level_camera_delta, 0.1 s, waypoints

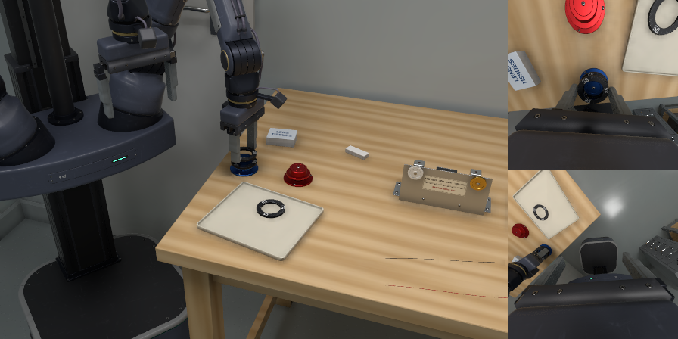R -209 437 905, 0 100 0, -84 0 -54, 110. L -33 655 1094, 0 100 0, -52 0 -85, 59. Camera 705, -1 54 84, 100 2 0

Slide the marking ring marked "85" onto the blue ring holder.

R500500500500500500500 L500508499500500499493
